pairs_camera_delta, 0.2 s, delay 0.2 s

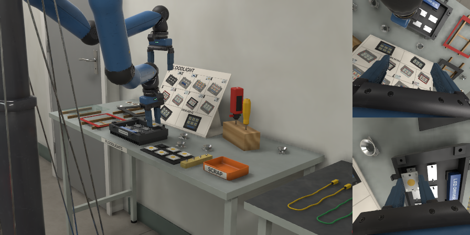R -96 21 1830, 7 95 31, -77 25 -59, 33. L -69 -224 1882, 0 97 26, -82 -15 56, 94. Base. Camera 557, 0 -97 -26

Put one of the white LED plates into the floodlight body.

R: position x=+0 y=+3 z=-1 rotation rx=+0.0 ry=-0.2 rz=-0.1 grip=-9 | L: position x=+0 y=+0 z=+0 | base forward=+0 left=+0 turn_left=+0.0
